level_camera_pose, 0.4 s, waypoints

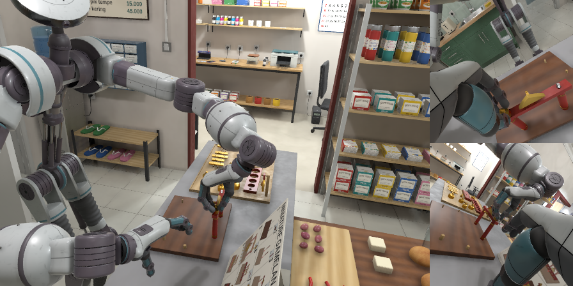R -108 626 670, 33 87 36, 58 -49 66, 119, tips 21 -14 152, 30 130 154, 6 130 154. L 26 609 852, -1 100 0, 99 0 -16, 7, tips 23 -44 153, 34 -74 154, 9 -69 153. Base. Camera 1620, 1 41 91, 100 -4 0
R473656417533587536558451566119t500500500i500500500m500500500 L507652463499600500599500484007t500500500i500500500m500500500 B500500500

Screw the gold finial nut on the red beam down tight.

R473657418 L507653464500600501599500483006t500499500i500501500m500499500
